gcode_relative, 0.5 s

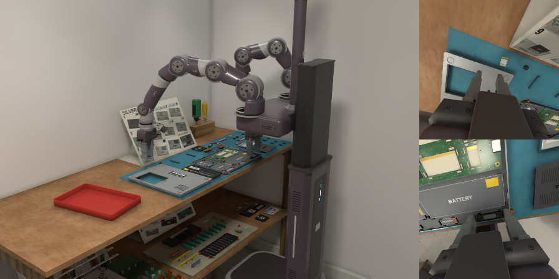R 218 -109 40, -1 0 -100, -1 -100 0, 65. L 521 353 91, 1 0 -100, 15 -99 0, 34. Base. Camera -928 1764 785, 58 -76 -30, -80 -61 0

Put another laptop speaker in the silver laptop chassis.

T1 G91 G1 X99.6 Y-10.4 Z24.6 A0.2 B0.0 C8.7 S71.8
